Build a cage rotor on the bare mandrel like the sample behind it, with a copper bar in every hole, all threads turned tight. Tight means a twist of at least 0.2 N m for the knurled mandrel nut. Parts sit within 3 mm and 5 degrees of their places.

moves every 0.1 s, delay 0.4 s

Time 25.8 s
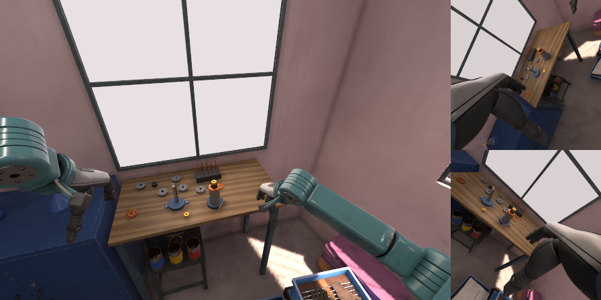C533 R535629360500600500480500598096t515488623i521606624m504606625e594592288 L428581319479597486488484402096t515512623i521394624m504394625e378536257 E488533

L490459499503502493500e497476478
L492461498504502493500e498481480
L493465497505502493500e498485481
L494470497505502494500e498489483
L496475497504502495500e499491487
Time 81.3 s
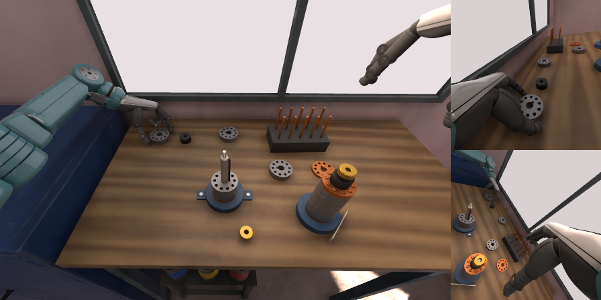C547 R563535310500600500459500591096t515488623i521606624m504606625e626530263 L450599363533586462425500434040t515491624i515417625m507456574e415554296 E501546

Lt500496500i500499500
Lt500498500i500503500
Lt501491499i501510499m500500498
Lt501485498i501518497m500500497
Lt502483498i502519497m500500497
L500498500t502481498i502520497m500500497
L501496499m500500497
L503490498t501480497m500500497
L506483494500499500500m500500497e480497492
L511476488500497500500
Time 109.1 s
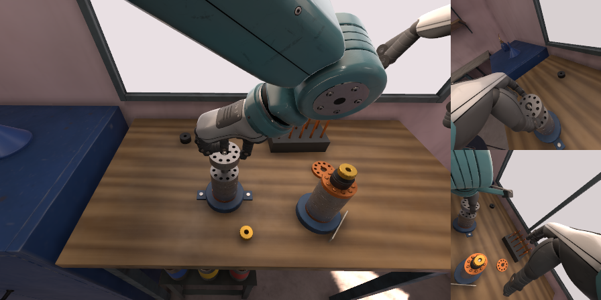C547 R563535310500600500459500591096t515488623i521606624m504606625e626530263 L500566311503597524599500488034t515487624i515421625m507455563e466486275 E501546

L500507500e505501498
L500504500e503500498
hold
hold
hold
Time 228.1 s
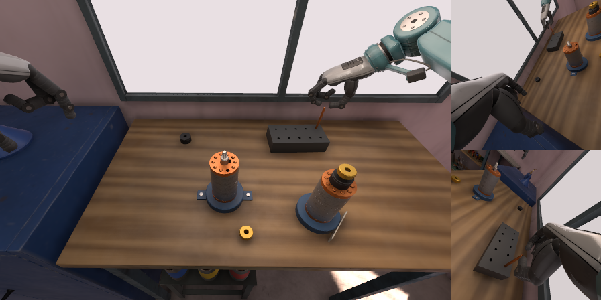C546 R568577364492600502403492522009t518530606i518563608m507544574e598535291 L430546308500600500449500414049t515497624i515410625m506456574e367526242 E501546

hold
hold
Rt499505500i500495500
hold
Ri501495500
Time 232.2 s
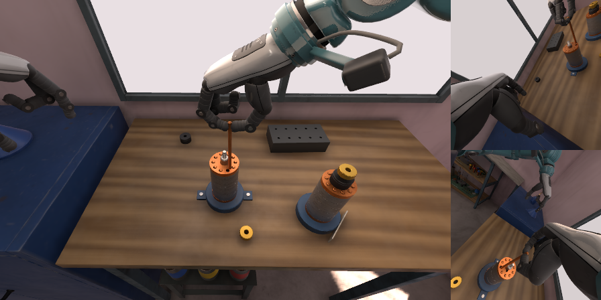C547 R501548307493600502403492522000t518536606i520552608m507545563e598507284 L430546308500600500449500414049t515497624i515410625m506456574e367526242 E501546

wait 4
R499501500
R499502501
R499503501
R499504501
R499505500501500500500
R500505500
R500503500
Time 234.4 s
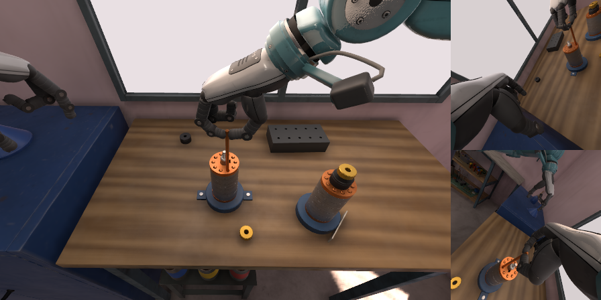C547 R501553308492600503403492522000t518536606i521552608m507545563e598510284 L430547308500600500449500414049t515497624i515410625m506456574e367526242 E501546

R500524500
R500517499
R500510500
hold
hold
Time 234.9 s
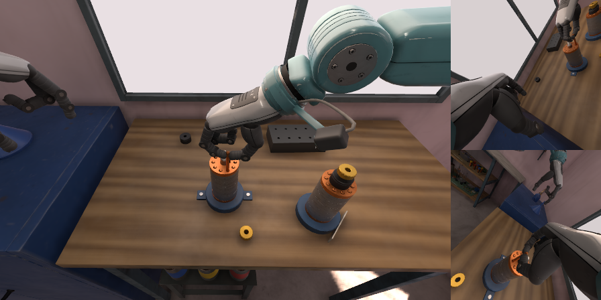C547 R501568308491600503403490522000t518536606i520552608m507545563e599515286 L430547308500600500449500414049t515497624i515410625m506456574e367526242 E501546

hold
R500500500t501503499i500497498 Lt500495500i500505500
R500501500t499500500i500499500 Lt500489500i500511500
Rt500499500i500501500 Lt500496500i500503500
R500499500t500498500i500502500 Lt501483499i501515499m500500498
R500496500t500498500i500502500 L501501502t500498500i500503500m500500501
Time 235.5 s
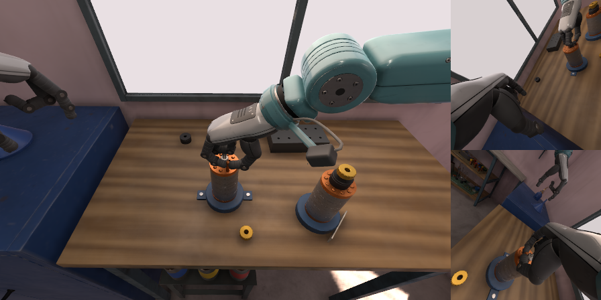C547 R501570308491600503403491522000t518536606i520552608m507545563e599516287 L430547308500600500449500414047t515496624i515411625m506456574e367526242 E501546

R502492499500501500500t500497501i500503500 L504504505t500497500i500503500m500500501
R508487497500503500500t500496500i499507499m500499504 L509509511500501500500m500500501
R517482495500506499500t500498500m500499506 L514514518
R531479490499510499500t500501499 L522520527500502500500
R544479486499515499500i499502500m499500506e535488463 L527525534500502500500
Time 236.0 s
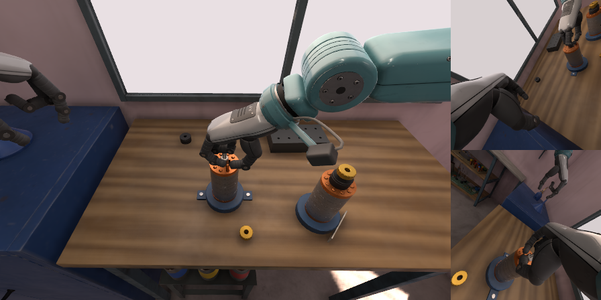C547 R502568307491600503403491523003t518533607i520556608m507545563e599516286 L431548310500600500449500414031t515485624i515422626m506456574e368525243 E501546

R553480482499518498500m499500506e541492453 L531529539500502500500e518485538
R557480481498519498500e542501449 L532530541500502500500e524486541
R559479481498520498500m500500502e539509447 L533531542501503500500e528491543
R560480481498520498500m500500501e535515445 L534532542501503500500e531498543
R560483481498520497500e529523448 L533532543501502500500e533502543
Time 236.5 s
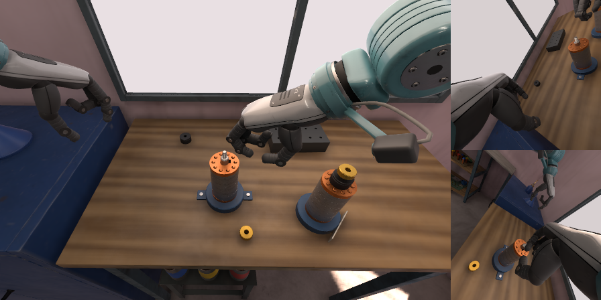C547 R520558301494600504410492543005t518533606i519561607m506544571e615510271 L442558324500600499446499416031t515485624i515422626m506456574e374519257 E501546

R559486481498520497500 L533532542501502500500e535507541
R557490481497519498500 L531531540501502500500e536511537
R553493482497518498500 L528529536501502500500e534513531
R544497486498515498500 L521525528e527514523
R533499490498511499500 L515520520501501499500e518511514
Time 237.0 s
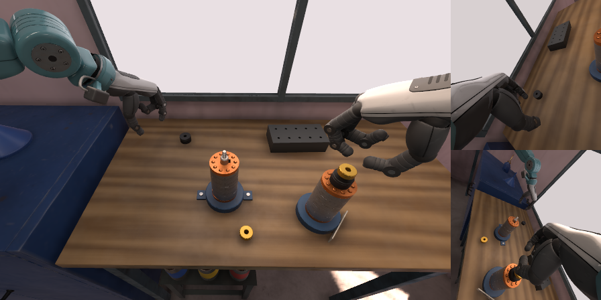C547 R551549291498600503432496573005t518533606i518562607m506543574e632521242 L460575346499600499442499418031t515485624i515421626m506456574e391518280 E501546

R520500494499506499500 L508513511
R510500497499503499500 L503507505
R504500499
L500501501
hold
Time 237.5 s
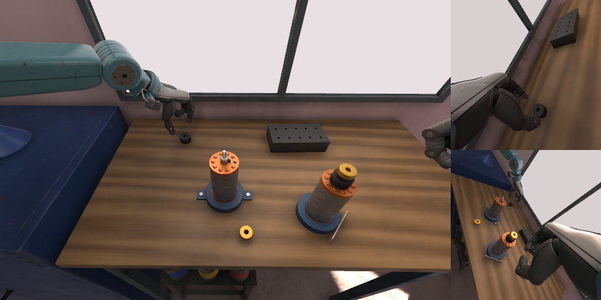C547 R572547284499600501450499587005t518533606i518562607m506543574e636535228 L470587359500600499440500420031t515485624i515421626m506456574e404524291 E501546

L500500500
hold
hold
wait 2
L500503500
L500506500
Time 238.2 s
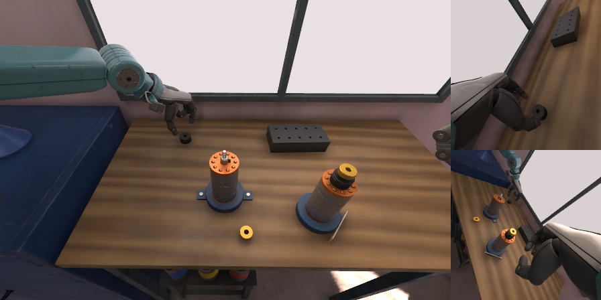C547 R573547284500600500451500587005t518533606i518562607m506543574e636535227 L470588360500600500440500420031t515485624i515421626m506456574e404524292 E501546

L500512500
L500517501
L500519500
L499517500
L500512500
L500508500
hold
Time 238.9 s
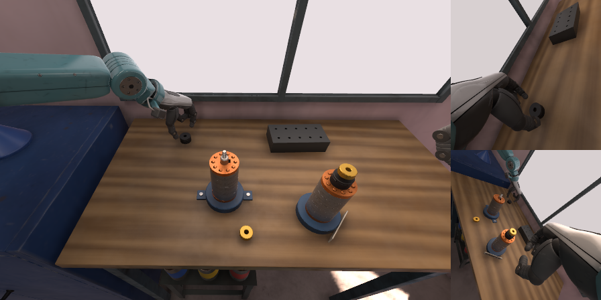C547 R573547284500600500451500587005t518533606i518562607m506543574e636535228 L470594360500600500440500420031t515485624i515421626m506456574e404528293 E501546

hold
hold
Lt500494500i500505500
hold
Li500505500
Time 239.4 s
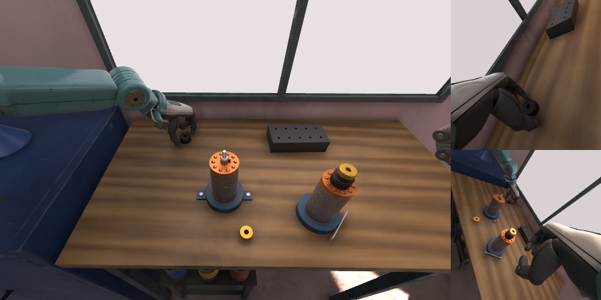C547 R573547284500600500451500587005t518533606i518562607m506543574e636535228 L470598360500600500440500420031t515485624i515422626m506456574e405530293 E501546

Lt500495500i500505500
Lt500496500i500505500
Lt500496500i500506500
Lt500496500i500506500
Lt500495500i500501500
Lt500497499i500504499
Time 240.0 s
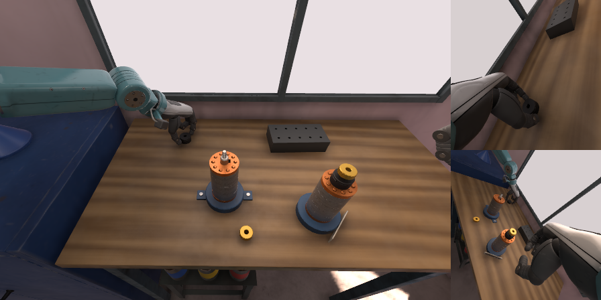C547 R573547284500600500451500587005t518533606i518562607m506544574e636535228 L470598360500600500440500420020t515478625i515429626m506456574e405529293 E501546

Lt500492498i501509498m500500498
Lt501488497i502515496m500500497
Lm500500497
L500499500t501486497i501514496m500500497
L500496500m500500497
L502489497m500500497
L505480492e499485497
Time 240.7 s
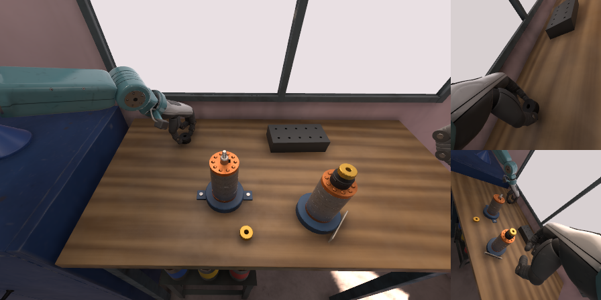C547 R573547284500600500451500587005t518533606i518562607m506543574e636535228 L470598360500600500440500420016t515475624i516432625m506456572e405529293 E501546

L510471485m500500497
L515465476
L519461470
L521459466m500500497
L522458464e503471491
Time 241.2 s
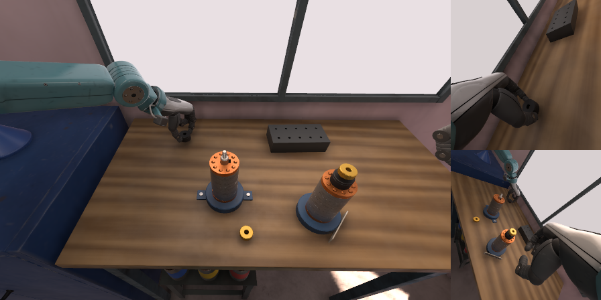C547 R573547284500600500451500587005t518533606i518562607m506543574e637535227 L471592357500600500440500420016t515475625i515433625m506456568e404524292 E501546

L522458464e505469490
L523461462m500499498
L524465460
L526472459
L526481458
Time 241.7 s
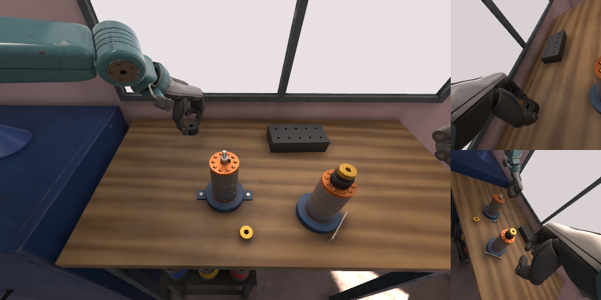C547 R573547284500600500451500587005t518533606i518562607m506543574e636535228 L483569339500600500440500420016t515475625i515433625m506456564e404510287 E501546

L524492461e516481496
L519500469
L513503479
L507503489
L503502496
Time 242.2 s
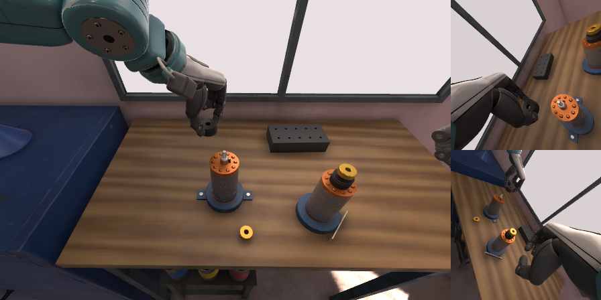C547 R573547284500600500451500587005t518533606i518562607m506543574e636535228 L495557319500600500440500420017t515475625i515433625m506455562e410498283 E501546

L501501499
hold
hold
hold
hold
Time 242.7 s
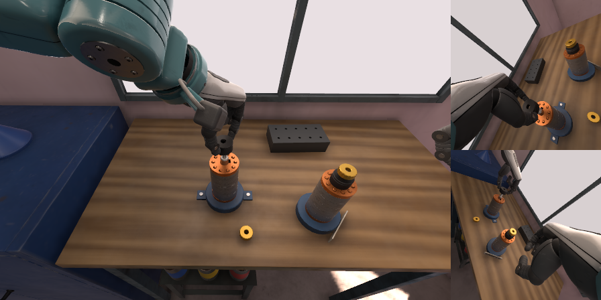C547 R573547284500600500451500587005t518533606i518562607m506543574e636535228 L500558311500600500440500420017t515475625i515433625m506455562e413496284 E501546

L500500500
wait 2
L500502500
L500504500500500501500t500486496
L501508501
L501511501499500500500
L500513501
L500513500
L500512500
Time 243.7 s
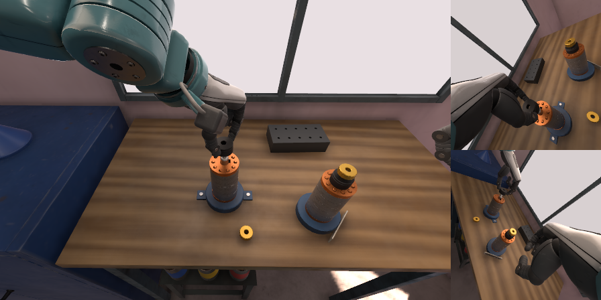C547 R573547284500600500451500587005t518533606i518562607m506543574e637535227 L500559311499600500440499420016t515475624i515433625m506455562e414497284 E501546

L500510500
L500507500
L500505500
hold
hold
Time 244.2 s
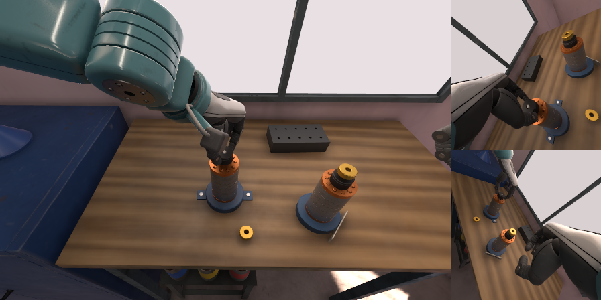C547 R573547284500600500451500587005t518533606i518562607m506543574e636535228 L500566311500600499440499420016t515475624i515433625m506455562e414500287 E501546

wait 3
Lt500493499i501507499
L500502500t501500500i500501500
Lt500501500i500499500
Lt500501500i500498500
Lt500502500i500498500
Lt500503500i500497500
Lt500507500i500493500m500501504
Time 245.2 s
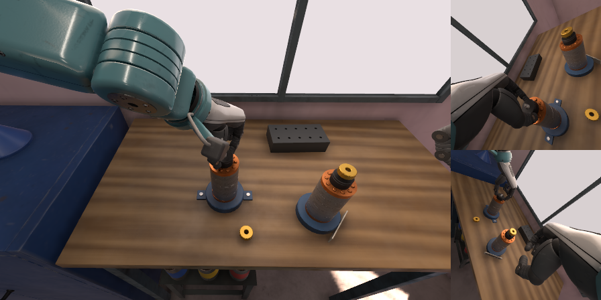C546 R573547284500600500451500587005t518533606i518562607m506543574e636535228 L501567311500600499440499420018t514477624i515432625m506455562e415501287 E501546

Lt500505500m500501506
Lt501503500
Lm500500506
Li501500500m500500506
Lm500500505
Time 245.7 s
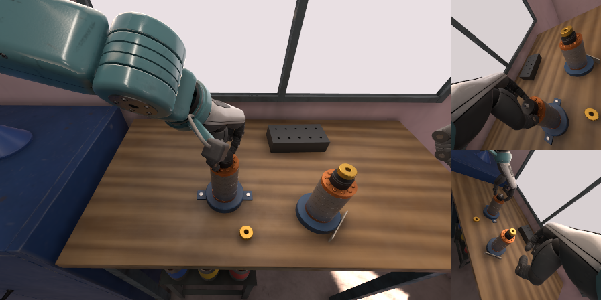C547 R573547284500600500451500587005t518533606i518562607m506543574e636535227 L500568311500600499440499420027t514483624i514425625m506456565e415501287 E501546

Lm500500503
hold
Lm500500501
hold
hold
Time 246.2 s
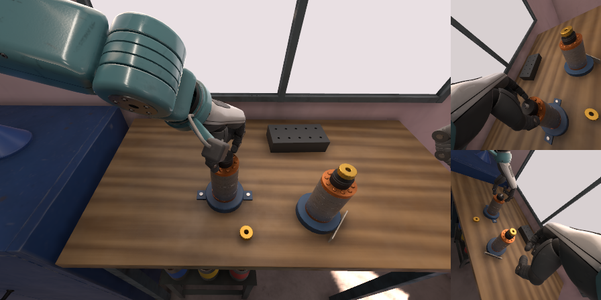C547 R573547284500600500451500587005t518533606i518562607m506543574e636535228 L501568311500600499440499420028t515483624i515424625m506456574e415501287 E501546

L500498500t500497500i500502500e501495497
L500494500500501500500t500493499i500506499m500500498e500494496
L501487499500503500500t500498500i500502500m499500500
L502484496500505500500t500501500i500499500m500500501
L505494487500509500500m500500501
L510508478500513500500
L514526470500516500500
L516537466500516500500
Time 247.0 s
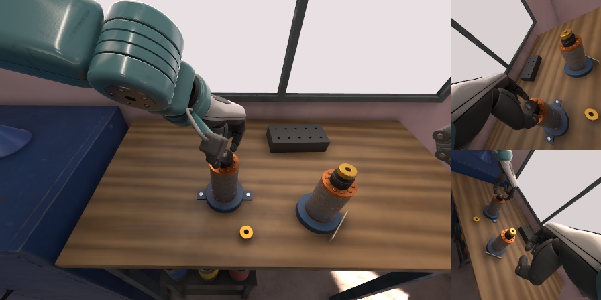C546 R573547284500600500451500587005t518533606i518562607m506543574e637535228 L501563311500600499437499422024t515480624i516426625m506457574e414498285 E501546

L515542467500515500500e518516516
L513539471500513500500
L510532478500510499500
L507524485500507499500
L504515491
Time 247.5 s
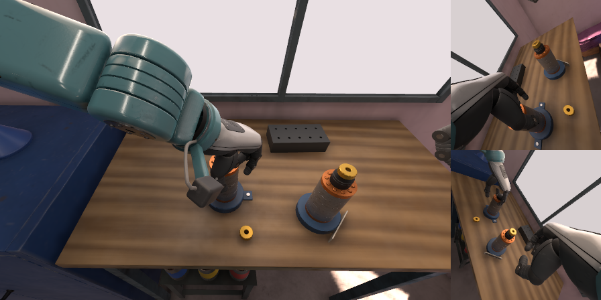C547 R573547284500600500451500587005t518533606i518562607m506543574e636535228 L507574297499600500420499440026t515482624i515425625m506456574e419504291 E501546

L501508496500501500500
hold
L500501501
hold
hold
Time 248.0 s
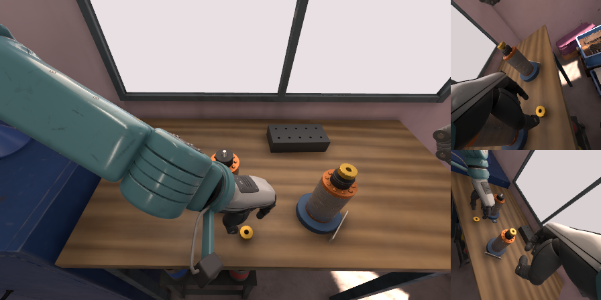C547 R573547284500600500451500587005t518533606i518562607m506543574e636535228 L511587288500600500413500451026t515482624i515425625m506456574e425512296 E501546

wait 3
L500503500
L500506500
L500512500
L500516500
L500518500
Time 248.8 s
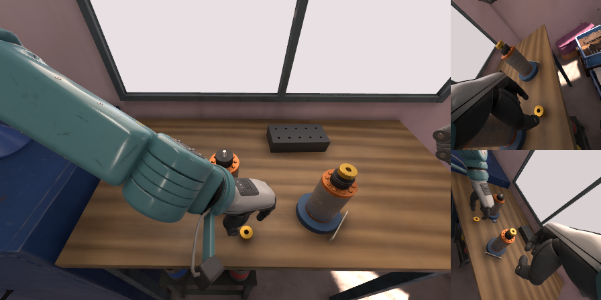C547 R573547284500600500451500587005t518533606i518562607m506543574e636535228 L511588288500600500413500451026t515482624i515425625m506456574e425512296 E501546

L500517500
L500513499e503508503
L500507500
L500503500
hold
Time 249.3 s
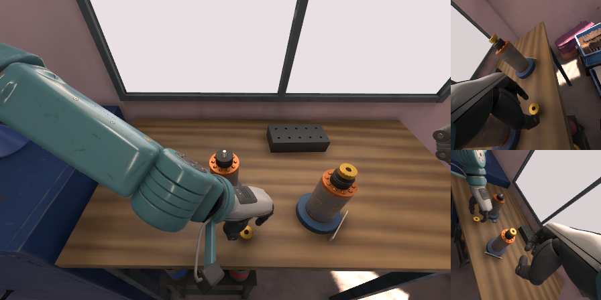C547 R573547284500600500451500587005t518533606i518562607m506543574e636535228 L511596288500600500413500451026t515482624i515425625m506456574e426519299 E501546

hold
hold
Lt500495500i500504500
hold
Lt500495500i500504500
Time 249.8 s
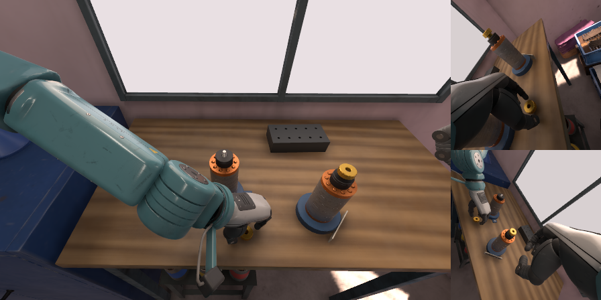C546 R573547284500600500451500587005t518533606i518562607m506543574e636535228 L511599288500600500413500451026t515482624i515425625m506456574e427521299 E501546

Lt500496500i500504500
Lt500496500i500504500
Li500504500
Lt500496500i500505500
Lt500496500
Lt500496500i500505500
Lt500499499i500502499
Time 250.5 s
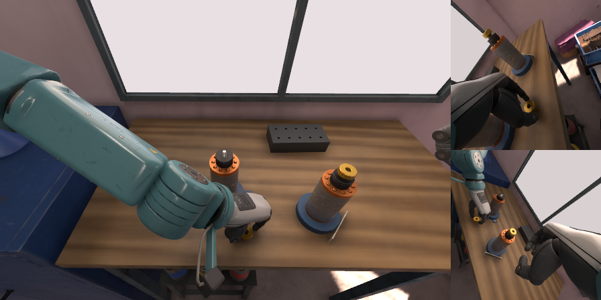C547 R573547284500600500451500587005t518533606i518562607m506543574e636535228 L511598288500600500413500451016t515475624i516431625m506457574e427520299 E501546

Lt500495498i500506498m500500498
Lt501490497i501510497m500500497
L500499500t501489497i501511497m500500497
L500496500m500500497
L500488500m500500497
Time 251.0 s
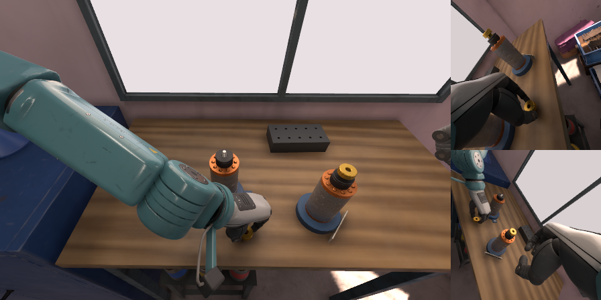C547 R573547284500600500451500587005t518533606i518562607m506543574e636535228 L511598288500600500413500451012t515473624i516434625m506457574e427520299 E501546

L500478500m500500497
L500466500m500500497
L500455500
L500448501m500500497e490459479
L499445503e487461476
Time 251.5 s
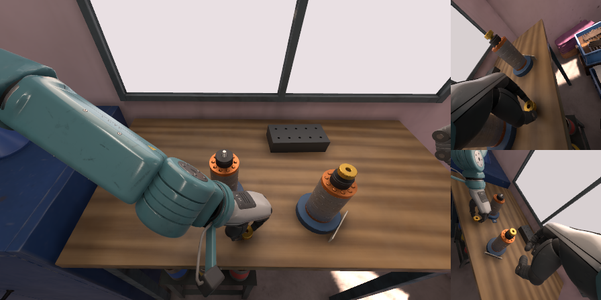C547 R573547284500600500451500587005t518533606i518562607m506543574e636535227 L511595288500600500413500451011t515472624i515435625m506456569e426516298 E501546

L496446510t500490498m500500497e483471477
L490452520
L485465530
L481480538m500499498
L482492539
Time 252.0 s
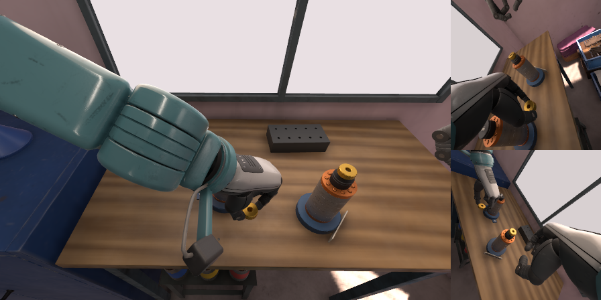C546 R573547284500600500451500587005t518533606i518562607m506543574e636535228 L511570289500600500413500451011t516472624i515435625m506456565e419498287 E501546

L485500533
L489503522e493508501
L494504511e497503500
L498502505e499501500
hold
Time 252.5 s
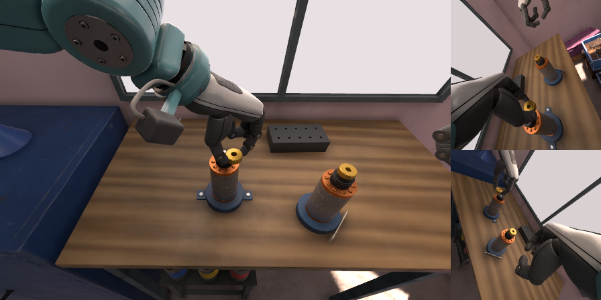C547 R573547284500600500451500587005t518533606i518562607m506543574e637535227 L503556306500600500413500451011t515472624i515435625m506455563e409502285 E501546

hold
hold
hold
hold
hold
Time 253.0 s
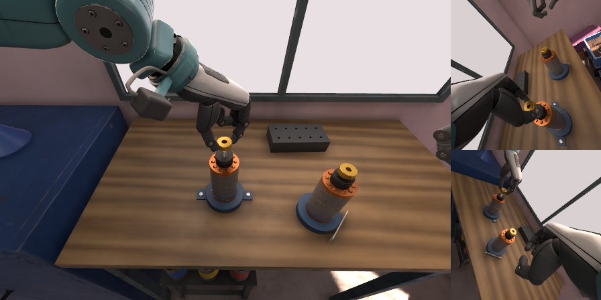C547 R573547284500600500451500587005t518533606i518562607m506543574e636535228 L500557311500600500413500451011t515472624i515435625m506455562e408503285 E501546

L500501500
L500503500501500500500
L500506499
L500507499501500501500
L500505500
L500503500
L500502500
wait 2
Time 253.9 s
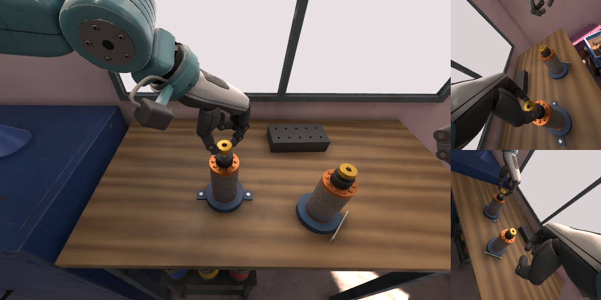C547 R573547284500600500451500587005t518533606i518562607m506543574e637535228 L500560311499600501413500451011t515472624i515435625m506455562e408504286 E501546

hold
L500500500500504500500
L500500500500508500500
L500501500500518500500
L500502500500528500500
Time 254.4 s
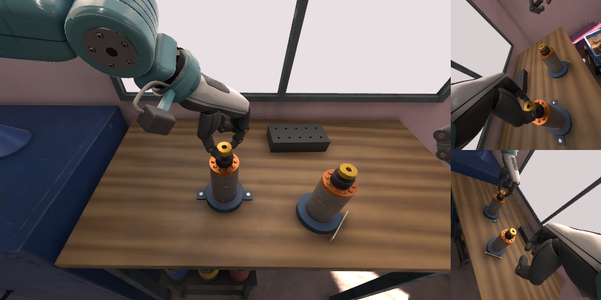C547 R573547284500600500451500587005t518533606i518562607m506543574e636535228 L500561311499600501413500451011t515472624i515435625m506455562e408504286 E501546

L500501500499537500500
L500501500500542500500e510529516
L500501500500545500500
L500501499500545500500
L500501500500545500500e532517516
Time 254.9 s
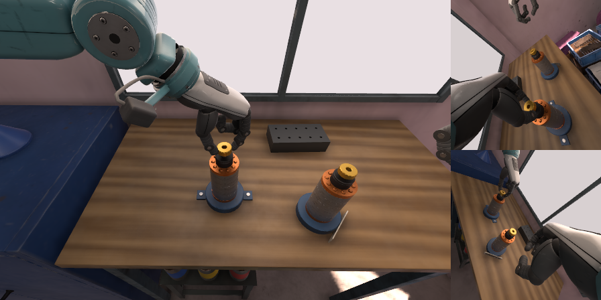C547 R573547284500600500451500587005t518533606i518562607m506543574e637535228 L500561311499600502402499481011t515471624i515435625m506455562e408514290 E501546

L500501500500544500500
L500501499500540500500
L500501499501533500500e530503507
L500500499501522500500
L500500499501512501500
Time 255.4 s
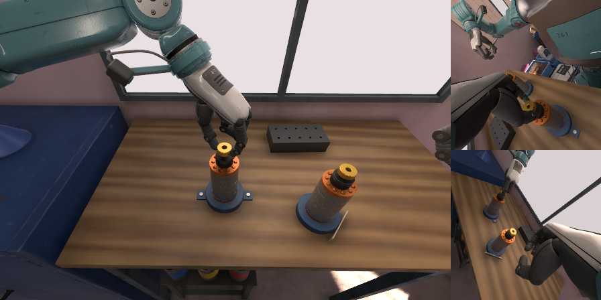C547 R573547284500600500451500587005t518533606i518562607m506543574e637535227 L500561311501600501419500558011t515471624i515435625m506455562e421525299 E501546

L500501500500505501500
hold
Lt500489497
hold
L500501500501500500500t499491498i501507499
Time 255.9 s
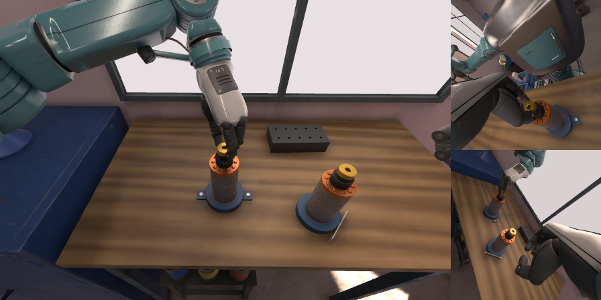C547 R573547284500600500451500587005t518533606i518562607m506543574e636535227 L500561311502600500451500587012t515472624i515436625m506455562e431527301 E501546

Lt500497499i501502499
Lt500501500i500499500
Lt500502500
Lt500502500i500498500
Lt500502500i500498500
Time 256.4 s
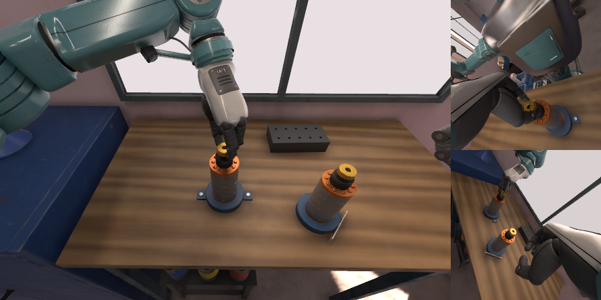C547 R573547284500600500451500587005t518533606i518562607m506543574e637535228 L500561311501600501452500588012t515473624i515435625m506455562e431526301 E501546

Lt500506500i500494500m500500502
Lt500509500i500490500m500501506
Lm500502507
Lm500501508
Lm500500506
hold
Lm500500502
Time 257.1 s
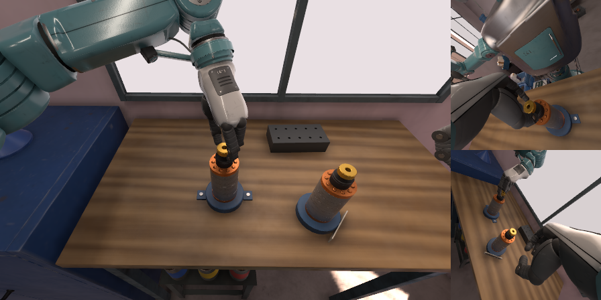C547 R573547284500600500451500587005t518533606i518562607m506543574e636535227 L500562311501600501452500588024t515481624i515427625m506456566e431526301 E501546

hold
Lm500500501
Li500499500
hold
L499499500500499500500
L493498504500496500500
L487497508500493500500
L482498508500491500500
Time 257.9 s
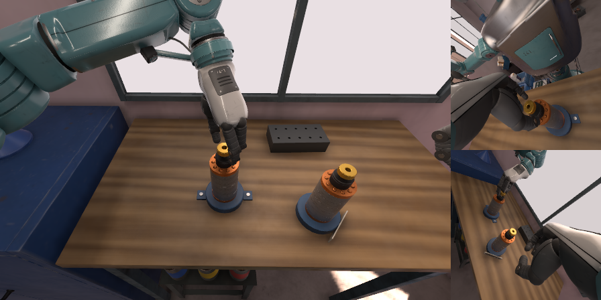C547 R573547284500600500451500587005t518533606i518562607m506543574e636535228 L500562311501600501452500588029t515484624i515423625m506457574e431526301 E501546

L480499508500490500500
L484500512500490500500e483499496
L491501517500490500500i500504500e493496498
L502501518500490500500i499505500
L512500516500489500500i498505500
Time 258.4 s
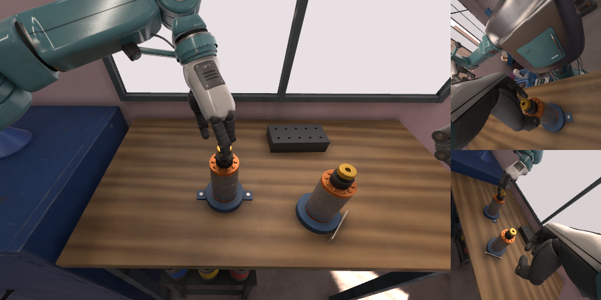C546 R573547284500600500451500587005t518533606i518562607m506544574e636535228 L493561314501600501441500581031t515484624i515419625m506457574e423527300 E501546

L519501506500489500500
L519501495500490500500
L513500484500491500500i498496501
L506500477500491500500i499492501
L495501476500491500500i500491501
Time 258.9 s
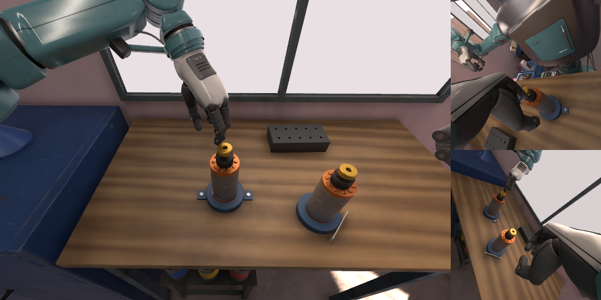C547 R573547284500600500451500587005t518533606i518562607m506543574e636535227 L494561321501600501427500569027t515484624i516428625m506457574e423526299 E501546

L484501479500491500500i501496500
L479500492500491500500e471496488
L479500503499491500500i501502500
L485500512499490500500i501505500
L493501517500490500500i500508500
